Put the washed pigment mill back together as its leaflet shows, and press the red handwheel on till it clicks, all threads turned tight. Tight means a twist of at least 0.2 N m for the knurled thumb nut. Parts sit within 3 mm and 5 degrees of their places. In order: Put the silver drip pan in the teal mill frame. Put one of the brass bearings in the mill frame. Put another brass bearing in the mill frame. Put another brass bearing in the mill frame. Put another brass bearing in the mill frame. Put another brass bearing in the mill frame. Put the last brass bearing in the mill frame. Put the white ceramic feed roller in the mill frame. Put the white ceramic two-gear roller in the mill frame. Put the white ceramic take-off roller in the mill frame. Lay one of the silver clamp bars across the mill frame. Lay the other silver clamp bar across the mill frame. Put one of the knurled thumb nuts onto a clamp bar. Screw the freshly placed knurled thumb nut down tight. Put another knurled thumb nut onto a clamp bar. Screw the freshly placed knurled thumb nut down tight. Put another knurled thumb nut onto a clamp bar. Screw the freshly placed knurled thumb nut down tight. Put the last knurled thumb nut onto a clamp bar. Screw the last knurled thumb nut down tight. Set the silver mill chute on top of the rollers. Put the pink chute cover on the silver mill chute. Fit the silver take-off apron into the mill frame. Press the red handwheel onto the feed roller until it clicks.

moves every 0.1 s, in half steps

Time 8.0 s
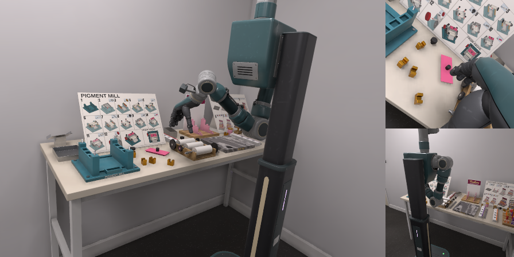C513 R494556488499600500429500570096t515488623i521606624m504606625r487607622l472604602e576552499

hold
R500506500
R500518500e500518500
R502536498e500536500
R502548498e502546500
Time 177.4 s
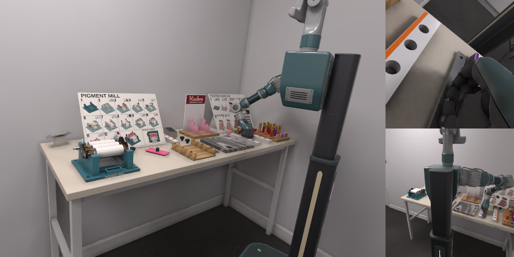C513 R600600628500600500562500421000t517536606i520552607m506543571r490540563l479539557e641503624

Rt504524484m500500497l501500498
Rm500500497r500500497l500500498
Ri505478481m500500497r500500497l500500498
hold
Rm500500497r500501497l500501498
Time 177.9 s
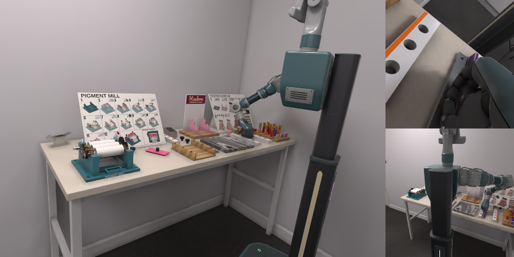C513 R600600628500600500562500421000t517536606i519552607m507544566r490540559l479540554e641503624

R504502500
R504498500
R504492498m500501498r500501499l500501498
R502482498
R500462496t503520486i504481484r500501499
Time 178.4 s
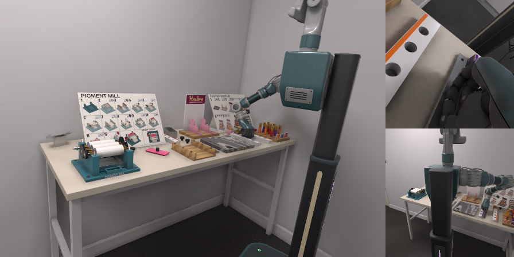C513 R601599628500600500562500421000t517536606i519551608m507544563r490541557l478541551e642502624

R498444496t503516490i504484488m500501498r500501498l500501499
R498428496t502512493i503488491l500501499
R495420495t502510494i503489492r499501499
R482426484498502498500t501513492i503487490r499501500e504470503
R468440470498502496500t502516490i504485488m500500501l501500501
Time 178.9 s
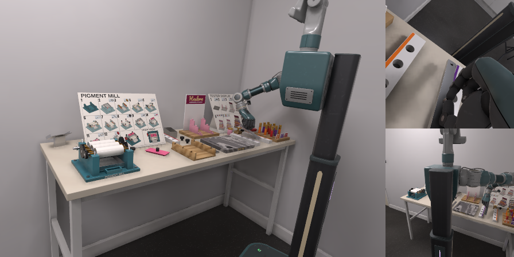C513 R600583627499600500562501421000t518536606i519551608m507545561r490543555l478543550e648495625

R448460456495502495500t502518489i504483486
R435478444493500495500t503519487i505481483
R425490435493500495500t503521486i506479480l500499500
R421496429493502495500t503521485i506478478e418514492
R421500429493502495500t504524484i507475476e418514488
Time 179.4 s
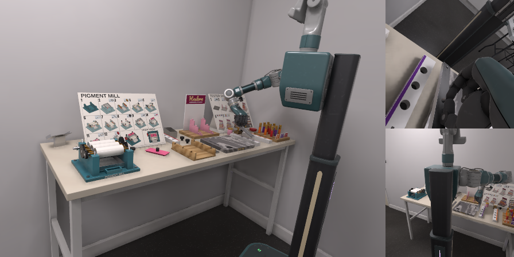C513 R582576613505600495561493421000t518538605i519552609m507545562r490543555l478542551e633496625

R425504433493502495500e417516484
R436514441493500495500e427524481
R448520454494500497500e439526479
R468534470t502517489i504484486e458528483
R484544482t502516490i503486489m500499502r500500501l501500501e470528486
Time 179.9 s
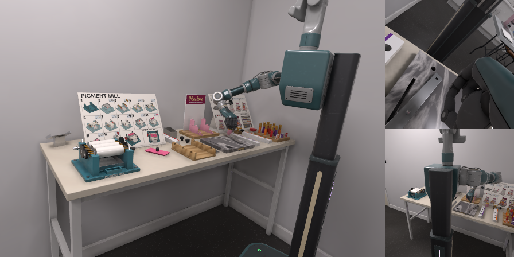C513 R567580599509599489560486421000t518541605i520549607m507545562r490543555l478542550e616501620

R497540490t502517489i504485487r500499502l501500502
R500522496t503518488i504484486
Rt503519487i504483485m500500501r500500501
Rt503520487
Rt502519487i504484486m500501499r500501499l500500499
Rt502514490i504488489m500500497r500501498l500501498
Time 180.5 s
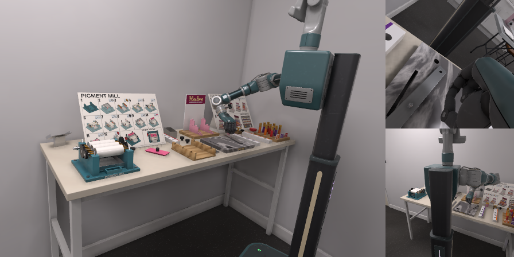C513 R566586599508599489560486421000t518541605i519549608m507545564r490543557l478542552e614504619

Rt501510493i503491492m500500497
Rt501508494i503493493m500501497r500501498l500501498
R502500498500502500500t501505495i502495495m500501499l500500499
R502500498500508500500t500496500i501504499m500499504r500499502l500499501
R504500500502516500500t499486502i499517501m500498509r500497506l502496505
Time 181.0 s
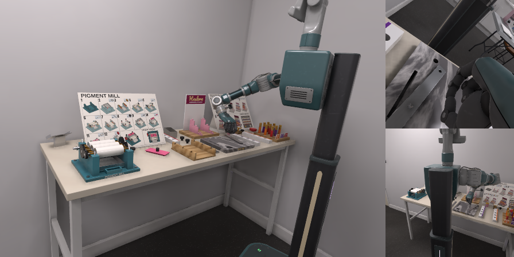C513 R566586599508599489557486419000t518540603i521553606m507544563r490543556l478542551e615504619

R506498501502524502500t499481503i497522502m500498512r500498507l501497506
R506498503502532502500t499484503r500499505
R506500503502536502500t499492501i498507501m499500505l500500503
R506500503504538501500t500498500i499501500r500500502
R508500503504538501500i500499500r500500502l501500502e542492511
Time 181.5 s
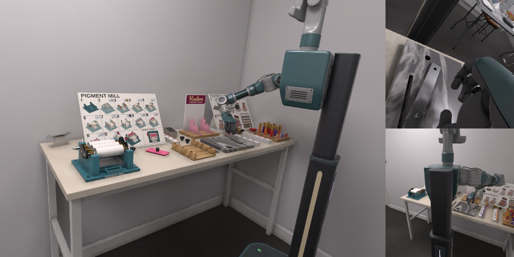C513 R567586600504599489534489407021t517522607i517572608m506543574r490541563l478539557e624504622

R508498503502538502500t500501500r500500502
R506498501502538502500i500499500r500500502l500500502
R506500503504540501500t500501500l500500502
R508500501504540500500t500501500i500499500r500499501
R508498503502538500500r500499501
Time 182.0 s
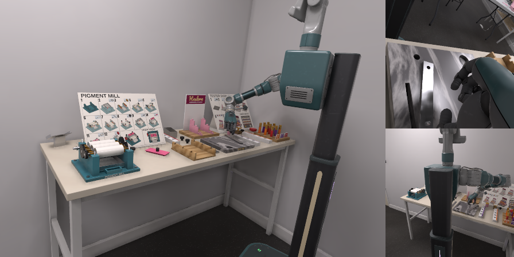C513 R569586602500600492496492400019t517523606i517571608m506543574r490541565l478539560e636503624

R506498501502538500500t500502500i500498500e541492503
R504498503504538501500t500501500
R506498503504538501500
R508500503504538500500
R506500501504538500500
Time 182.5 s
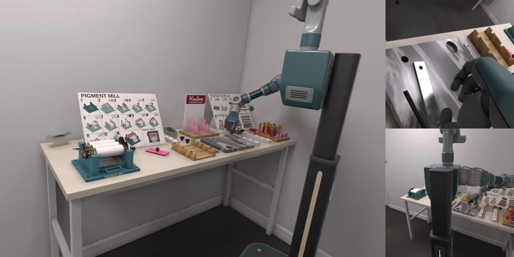C513 R571586603498600494462494408017t517524606i517569608m506543574r490540566l479539560e647501624

R506500501504538500500e534488500
R506498501502538500500
R506498503502540500500
R506498503504540498500
R506498503504538498500
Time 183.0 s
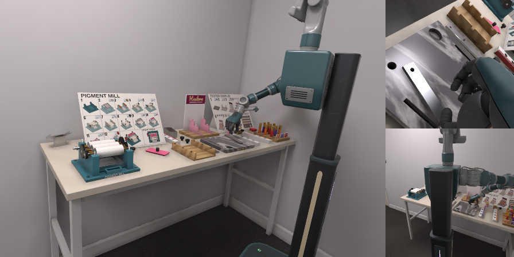C513 R572586605498600497435496424017t517524606i517569608m506543574r490540566l479539560e656498624

R504498501504538500500
R506500503504538500500
R506500503502538498500e518484498
R506502503502536498500
R504504501502532498500
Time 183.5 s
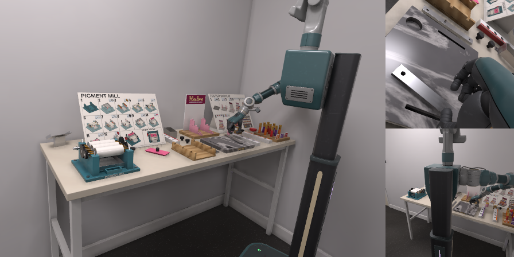C513 R573587606499600500412499452017t517524606i517569608m506543574r490540566l479539560e661494623

R504508500502526498500
R502510498502518500500
R502508498500510500500
R501504496500504500500
hold
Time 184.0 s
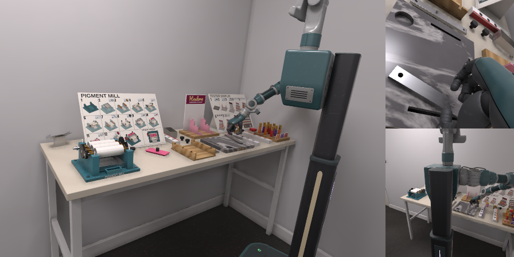C513 R574589607500600500407500463017t517524606i517569608m506543574r490540566l479539560e662494623

hold
hold
R494504497
R489510495
R491516495
R497520494502500500500
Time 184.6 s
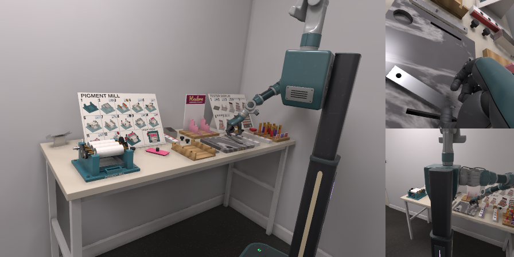C513 R572591607500600500407500463017t517524606i517569608m506543574r490540566l479539560e659495624

R501522496
R501522496
R500518496
R500514496
R501508496
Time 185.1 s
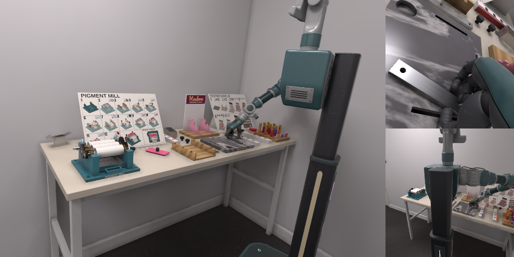C513 R572596606500600501407500463017t517524606i517569608m506543574r490540566l479539560e657497624

hold
Ri499501500
Rt500502500i500498500
Rt500504500i500495501
Rt501505500
Ri501496501
R502502498500500498500t500498499i501495500
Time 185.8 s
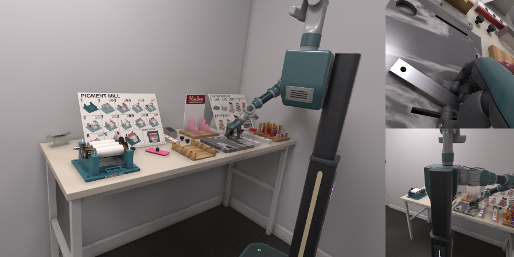C513 R572596606499600501407500463011t517528607i518565608m506543574r490540566l479539560e657497624

Rt500497500i501495500
Rt500498500i499500500
Rt500505499i500496498m500500499r500500499l500500499
Rt501511496i501492495m501500497r500500497l501500497
Rt501514494i502488494
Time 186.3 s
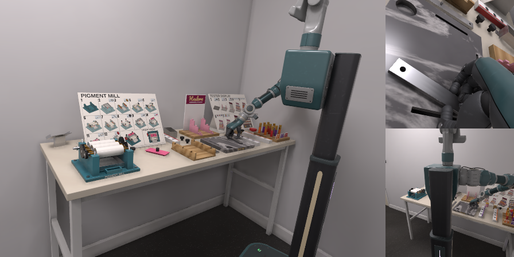C513 R572596606500600500407500463009t517528606i518562607m506543573r490540565l479539559e657497624

Rm500500497r500500497
Rt501514494i502487494m500500497r500500497l501500497
Rm500500497
Rm500500497r500500497
R501502496i503486493m500500497r500500497l500500498
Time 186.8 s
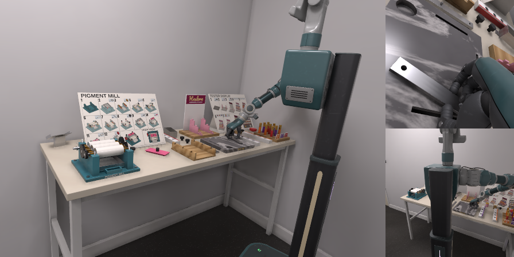C513 R572596606500600500407500463008t518530607i518562607m506543568r490540561l479539555e657497624

hold
Rm500500497r500501497l500501498
hold
R501500494
R501498494m500501499r499501499l500501499
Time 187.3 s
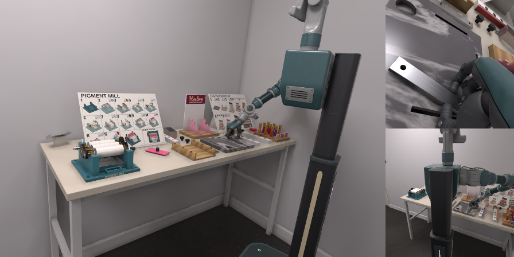C513 R572596607500600500407500463008t519530607i519562608m506543564r490541557l479540552e657497624

R501492496e502490502
R501486496
R498470496m500501499r500502499l500501499
R500456496
R498438496
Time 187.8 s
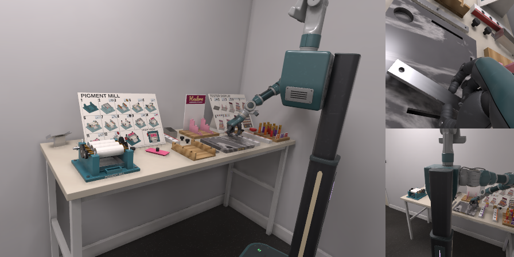C513 R573591607500600500407500463008t518530607i519562608m506545563r490543556l478542551e659494624

R500428496
R498424498
R500430498
R498442496
R500458496
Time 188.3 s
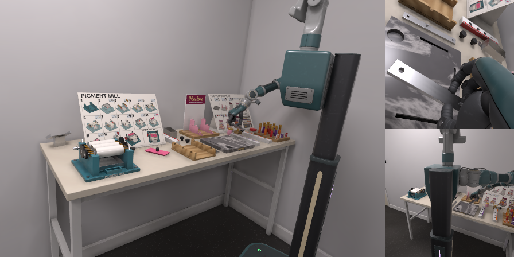C513 R573573606500600501407500462008t518530607i519562608m506545562r490543556l478542551e666489622

R500476496
hold
hold
hold
B501502500
B502509500
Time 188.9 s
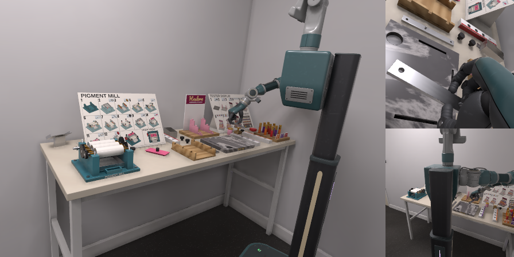C513 R573571606500600500407500462008t518530607i519562608m506545562r490543556l478542551e667489622

B505519501
B508530501
B512540502
B514549502
B516555502
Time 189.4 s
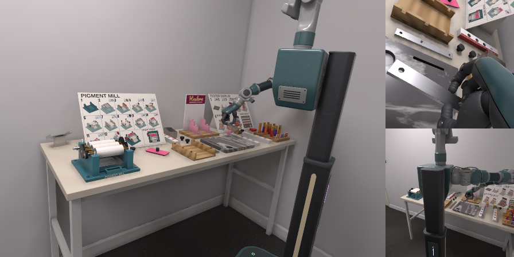C513 R559571596500600500408500462008t518530607i519562608m506545562r490543556l478542551e653489612

B517561502
B518565502
B518568502
B519568502
B519568503
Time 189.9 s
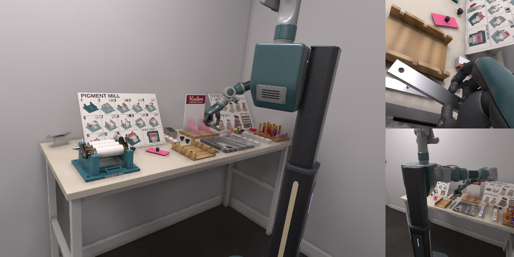C513 R533571576500600500408500461008t518530607i519562608m506545562r490543556l478542551e625489590

Rt502512494i502485491 B518566503
B517562502
B516557502
B514550502
B512543502
